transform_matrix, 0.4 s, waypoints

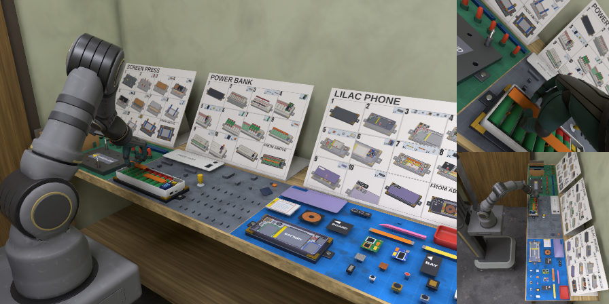R 466 255 45, 1 4 -100, 100 -3 1, 7, tips 15 25 91, 15 51 92, 6 37 54. Base. Camera -184 -594 494, 74 57 -37, 60 -80 -2
matrix: 0.033 0.999 0.011 0.466 0.999 -0.034 0.042 0.255 0.043 0.009 -0.999 0.045; gripper: 0.007; thumb: 0.015 0.025 0.091; index: 0.015 0.051 0.092; middle: 0.006 0.037 0.054
base: 0.000 0.000 0.000

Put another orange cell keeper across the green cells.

matrix: 0.032 0.999 0.004 0.456 0.998 -0.032 0.045 0.254 0.045 0.003 -0.999 0.035; gripper: 0.000; thumb: 0.015 0.028 0.089; index: 0.015 0.047 0.090
